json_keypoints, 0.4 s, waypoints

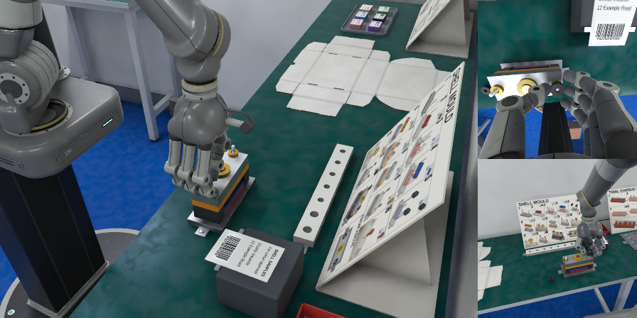R 482 11 117, 0 -8 -100, -4 -100 8, 23, tips 0 -24 176, 30 19 178, 0 22 179, -30 18 177. Camera 870 -525 670, -40 68 -61, 88 47 -5
{"arm": {"points": [482.4, 21.1, 236.6, 482.8, 32.8, 115.2, 481.0, -10.2, 118.7], "thumb": [0.0, -24.1, 176.4], "index": [30.3, 18.5, 177.7], "middle": [0.0, 22.4, 179.0], "ring": [-30.3, 18.1, 177.5]}}

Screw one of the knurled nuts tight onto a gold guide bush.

{"arm": {"points": [490.1, 16.2, 235.5, 493.7, 19.0, 114.7, 470.6, 2.6, 117.0], "thumb": [0.0, -22.1, 175.4], "index": [30.3, 19.5, 177.7], "middle": [0.0, 17.2, 176.9], "ring": [-30.3, 19.2, 177.5]}}
